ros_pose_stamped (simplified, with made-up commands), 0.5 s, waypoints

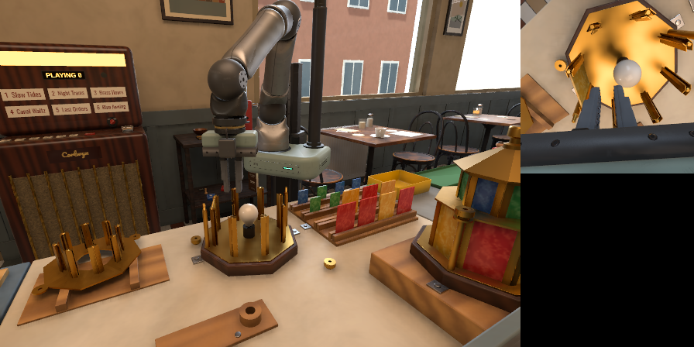R 591 167 146, 0 0 -100, -39 92 0, 16. Base. Camera 1059 485 362, -84 -45 -32, -46 89 -2
pose: {position: {x: 0.5909, y: 0.1667, z: 0.1456}, orientation: {x: -0.198, y: 0.980, z: 0.000, w: 0.001}}
gripper: {position: 0.0156}
base: {forward: 0.0000, left: 0.0000, turn_left: 0.000}

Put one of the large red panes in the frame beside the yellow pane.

pose: {position: {x: 0.5248, y: 0.2713, z: 0.1352}, orientation: {x: 0.057, y: 0.998, z: -0.001, w: 0.001}}
